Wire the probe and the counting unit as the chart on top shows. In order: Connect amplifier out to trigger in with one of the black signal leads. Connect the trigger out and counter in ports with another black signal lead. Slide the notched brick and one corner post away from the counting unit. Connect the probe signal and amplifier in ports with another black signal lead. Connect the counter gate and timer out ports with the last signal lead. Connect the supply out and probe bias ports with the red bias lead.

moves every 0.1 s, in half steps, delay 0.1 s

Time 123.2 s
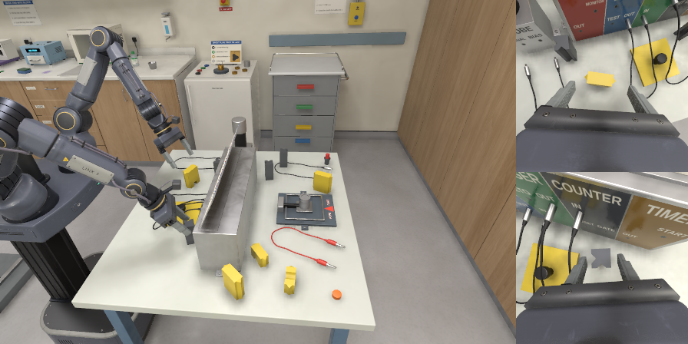C534 R432668426548587514527500404056e351560401 L413656508545587478457500410099e346549558

R509522502 L518558490e553530469
L518550490e547530472
L516546490e542530477
R498496500 L515534493
L509524496
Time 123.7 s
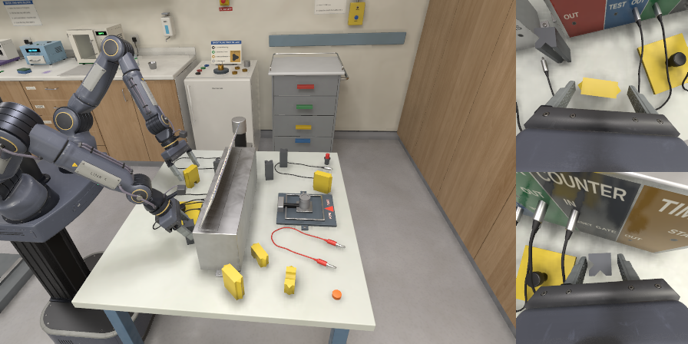C534 R434672426548587514527500404056e355564403 L418670505545587478457500410099e358555551

L506512499
hold
hold
hold
R498500500500500500460 L496498501500498500460
R498500500500500500460 L496498501500498500460
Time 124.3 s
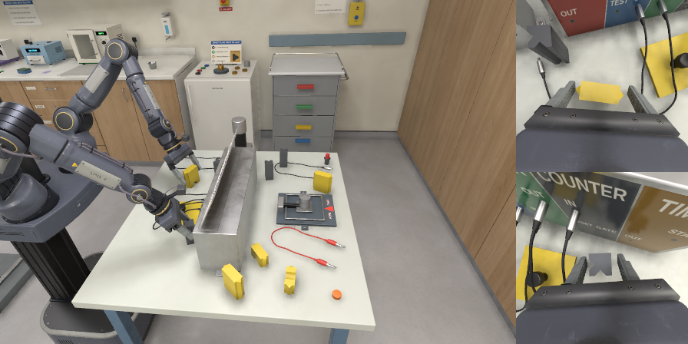C534 R434672427548587514527500404056e355564403 L420673505545587478457500410099e361558551

R498498500500500500460 L498498498500500500460
hold
R498498500500500498460 L498500500500500500460
R498498500500500498490 L495500495500500500460
R500498500500500500490 L495500495500500500490
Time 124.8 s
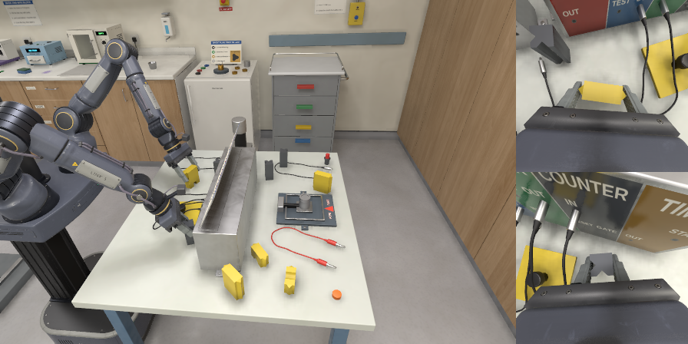C534 R434672427548587513527500404034e355564403 L420672506545587479458500409074e361558551

R500498500500500500490 L495500495500502500490
L495500497500502500490
hold
R498496498 L495498497
R498492498 L495494497
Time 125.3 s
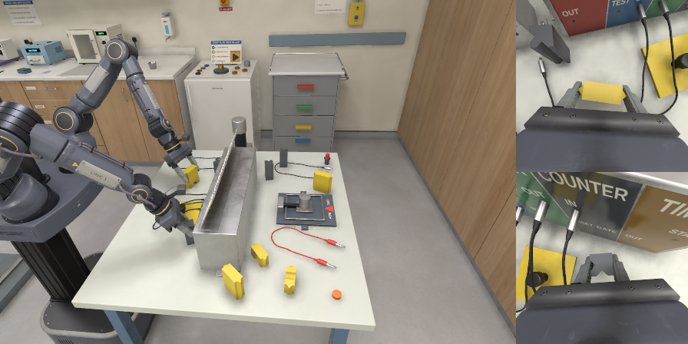C534 R434672427548587513527500404034e355564403 L420672506545587479458500409074e361558551

R493488497500504500500 L492488493500502500500
R487484497500512500500 L489484488500504500500
R478482494500520498500 L484482483500508498500
R467486490500528498500 L479482480500512498500
R461486488500534498500 L473488477500514498500
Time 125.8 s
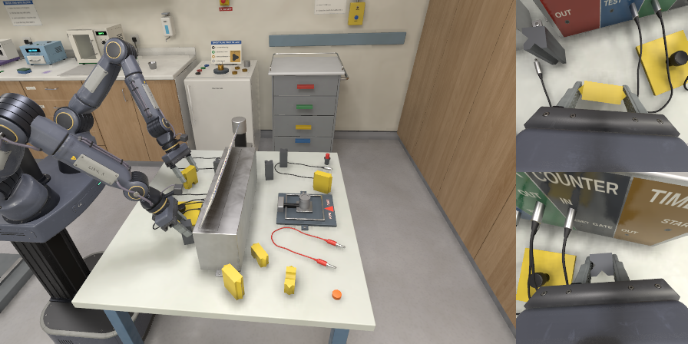C534 R431671425549587508517500402034e353560407 L418671503544587477454500411074e360557550

R465488489500534500500 L470484476500514498500
R472494492500528500500 L473488479498512498500
R478504492500518500500 L482496483498508498500
R487506495500510498500 L490504492
R493504497 L493502497
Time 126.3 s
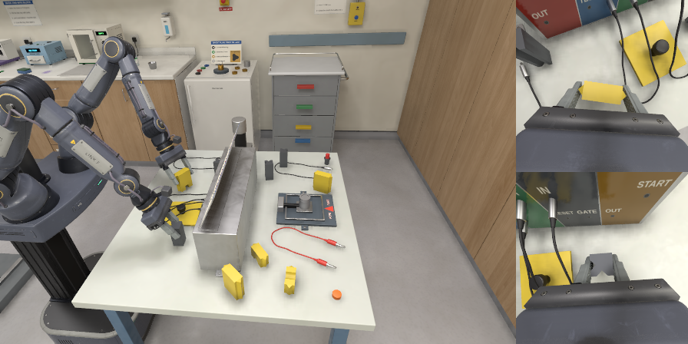C534 R424671423549587497494500400034e352554425 L413671498542587473445500416074e359556549

R496500501 L494498501
R496496501500500500500
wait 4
L494492501
hold
hold
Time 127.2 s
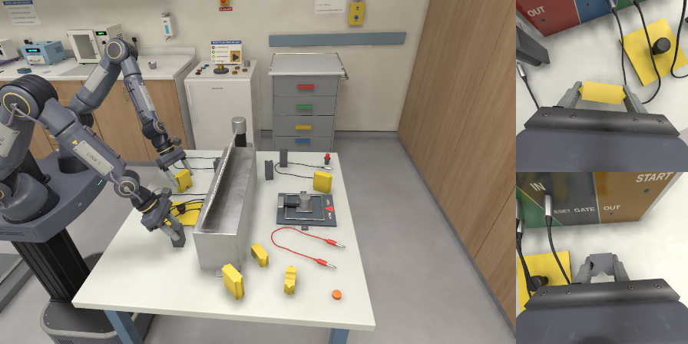C534 R424672423549587496493500400034e352555426 L413672498542587473445500416074e360558550

L494492499
hold
hold
R498498500500500500515 L496500501500500500515
hold
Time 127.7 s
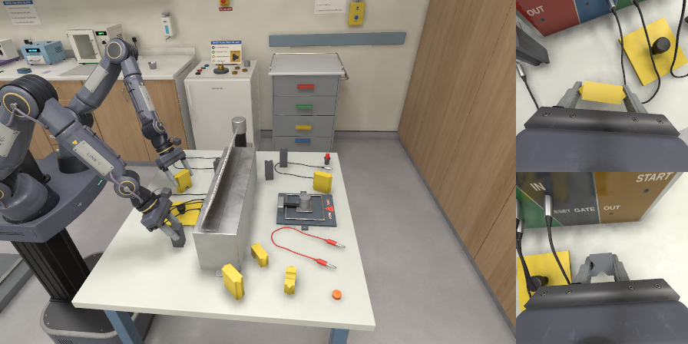C534 R424672423549587496493500400034e352555426 L413672498542587473445500416074e360558551

L496500501
R496500499
R496502499
hold
hold
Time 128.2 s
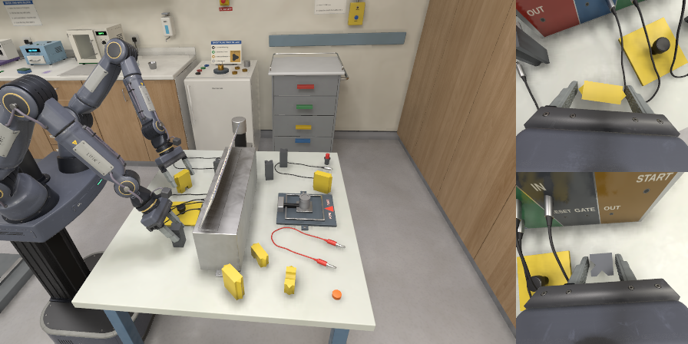C534 R424672423549587496493500400049e353555426 L413672498542587473445500416089e361558550

hold
R496492499 L496494501
R490482500 L493484504
R484464501 L485466507
R476446503 L480446510
R472432502 L477432515
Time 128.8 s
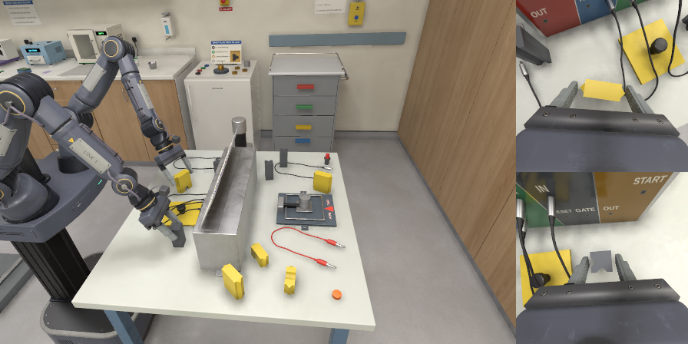C534 R423669423549587496493500400049e350553426 L412669499542587473446500416089e358555550

R470422502 L473424516
R472426502e437460472 L473428516
R478440503e450470476 L478442511
R484462499 L487460507
R492482500
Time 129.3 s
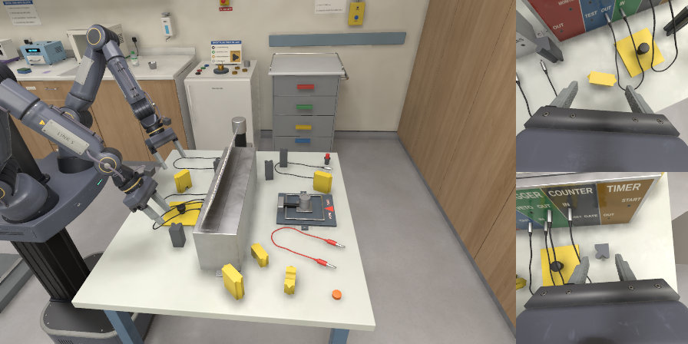C534 R416652424550587496493500400049e335542421 L406652502542587473446500416089e342547559

L498496500
hold
hold
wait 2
L500496500
hold
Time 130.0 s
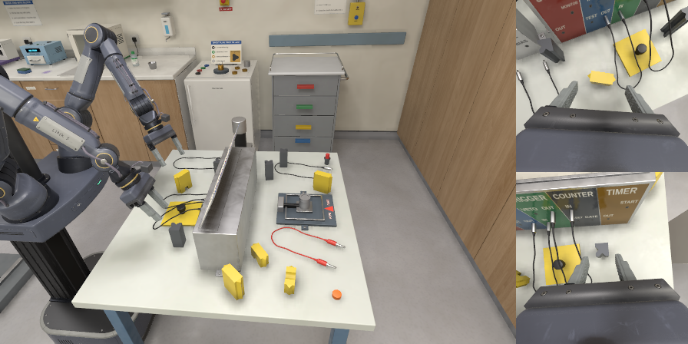C534 R415650424549587496493500400049e333541420 L405650503542587473445500416089e340546560

hold
hold
R483486497500500498500 L489488508500496498500
R464472493 L480474521500490498500
R439450490 L467452536500482498500
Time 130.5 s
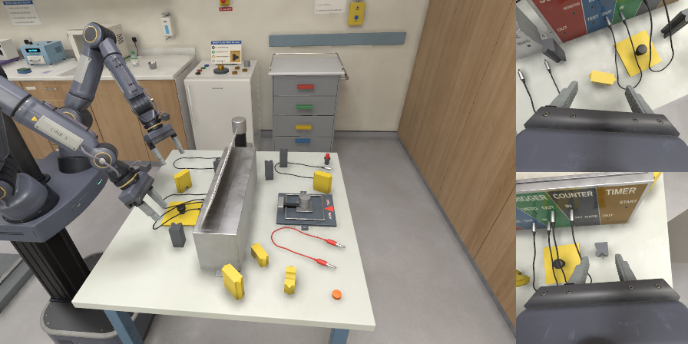C534 R414648423550587496493500400049e332541420 L405648504543586473447500415089e339546560

R421436486500502498500 L456438546500476498500
R411428484501502496500 L450430553500472498500
R409430484 L448428556500472498500
R411430484500502498500 L450426555500472498500
R412430481500502498500 L450428555499472496500
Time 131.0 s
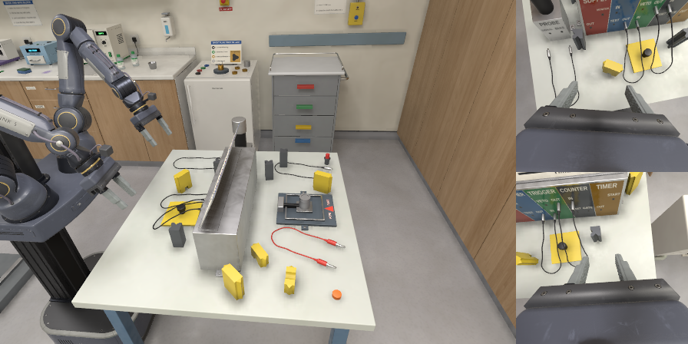C534 R393632420552585496492501400049e305534410 L393632516549585483467500406089e314537560

R410428482499502496500 L448428556499470496500
R413432483 L450432553500472498500
R430444486 L462444543500478498500
R451460490 L476462530500486500500
R475478497498500500500 L489484517
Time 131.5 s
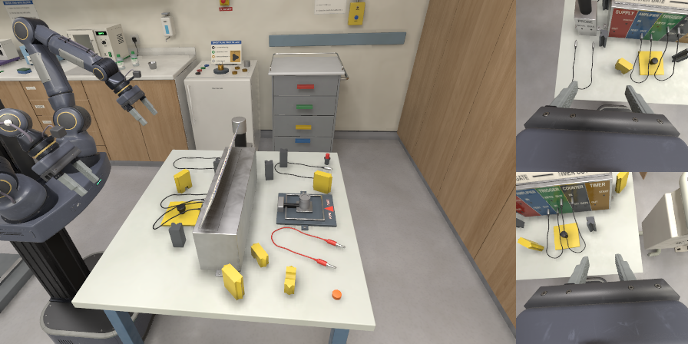C534 R372616415554584496491500400049e272546386 L382615529554584494490500400089e280537553

L497496507500498500500
hold
hold
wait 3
R500500502 L500500500
hold
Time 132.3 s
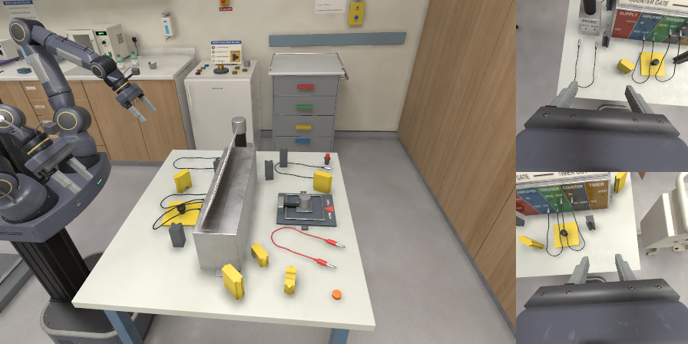C534 R371615415554584495491500400049e271547386 L381615530554584495491500400089e279537553

L500500502
hold
hold
R500498500 B500503500
B500513500
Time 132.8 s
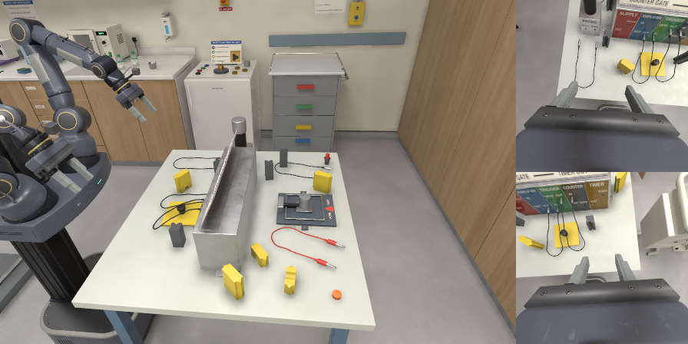C534 R371615416554584495491500400049e271547386 L382615530554584495491500400089e280537553

B500528499
L499500506500500500500 B500543499
B500554499
B501561499
B501563499
